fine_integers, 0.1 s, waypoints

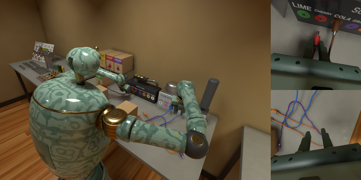R 495 -392 202, 24 8 -97, 35 -94 0, 30. L 652 144 60, 53 0 -85, -1 -100 -1, 16. Base. Camera -187 -542 732, 70 50 -51, 60 -80 4
49452,-39239,20197,-30283,-5430,-3877,3041,65206,14426,5958,-30132,204,-8645,1629,0,0,0

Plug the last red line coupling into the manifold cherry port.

49389,-39190,20241,-30276,-5431,-3882,3041,65839,13782,5891,-30147,137,-8678,0,12,4,-3
